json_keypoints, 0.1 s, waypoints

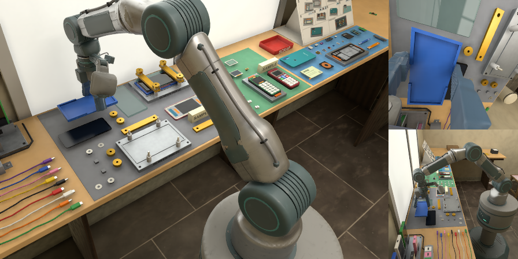R 633 -142 66, -16 7 -98, -90 40 17, 82. Base. Camera 22 474 760, 30 -67 -68, -88 -47 6
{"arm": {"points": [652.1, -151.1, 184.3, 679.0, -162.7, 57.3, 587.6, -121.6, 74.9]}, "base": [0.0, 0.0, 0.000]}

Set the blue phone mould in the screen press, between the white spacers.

{"arm": {"points": [608.2, -153.0, 194.1, 631.6, -162.8, 67.3, 545.7, -123.8, 84.8]}}
